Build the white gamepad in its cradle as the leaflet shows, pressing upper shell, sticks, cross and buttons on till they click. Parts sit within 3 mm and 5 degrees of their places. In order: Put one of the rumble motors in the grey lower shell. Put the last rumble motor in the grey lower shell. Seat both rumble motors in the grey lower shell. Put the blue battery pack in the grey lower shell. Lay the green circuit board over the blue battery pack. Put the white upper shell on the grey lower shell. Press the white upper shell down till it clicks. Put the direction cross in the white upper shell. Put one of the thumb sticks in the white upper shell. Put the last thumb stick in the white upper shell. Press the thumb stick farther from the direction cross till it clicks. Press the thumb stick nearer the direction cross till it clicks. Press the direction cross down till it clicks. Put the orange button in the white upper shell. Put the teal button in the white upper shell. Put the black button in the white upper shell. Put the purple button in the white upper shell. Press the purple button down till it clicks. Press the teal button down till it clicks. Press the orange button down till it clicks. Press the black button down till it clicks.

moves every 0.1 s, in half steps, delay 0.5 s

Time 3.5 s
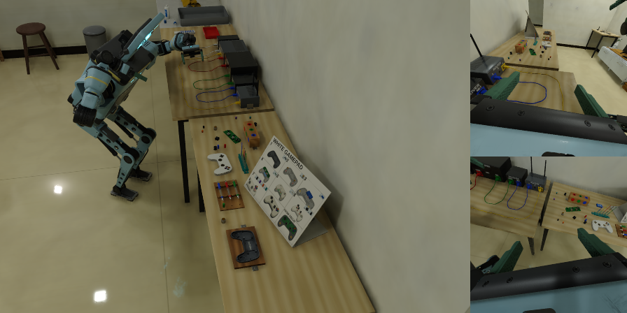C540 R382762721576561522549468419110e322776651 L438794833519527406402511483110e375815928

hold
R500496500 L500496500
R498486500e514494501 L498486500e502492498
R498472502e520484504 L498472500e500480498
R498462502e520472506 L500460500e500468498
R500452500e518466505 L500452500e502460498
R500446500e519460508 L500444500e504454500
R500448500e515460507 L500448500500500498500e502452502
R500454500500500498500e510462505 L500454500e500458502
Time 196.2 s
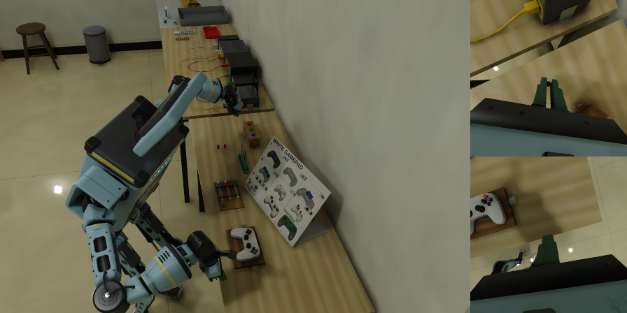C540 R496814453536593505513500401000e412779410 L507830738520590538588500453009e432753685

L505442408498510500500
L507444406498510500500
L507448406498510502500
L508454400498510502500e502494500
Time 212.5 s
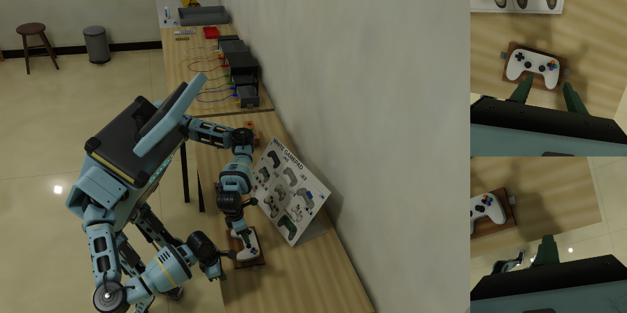C540 R496814452536593505513500401000e412779410 L516811499530595507523500403060e512751570

hold
hold
hold
hold
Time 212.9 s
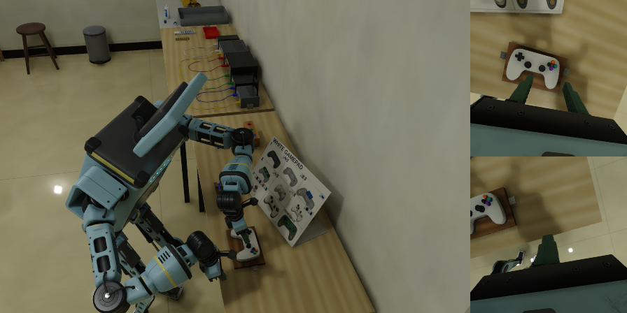C540 R496814452536593505513500401000e412779410 L516811499530595507523500403060e512751570

hold
hold
hold
hold
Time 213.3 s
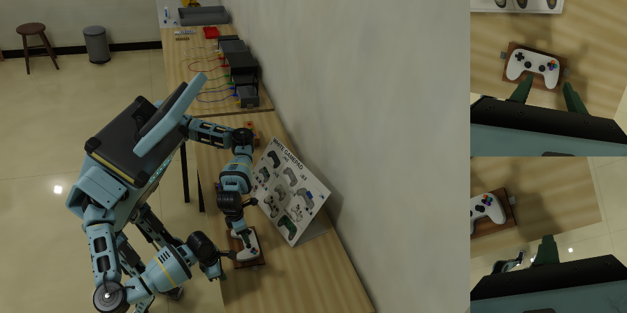C540 R496814452536593505513500401000e412779410 L516811499530595507523500403060e512751570

done
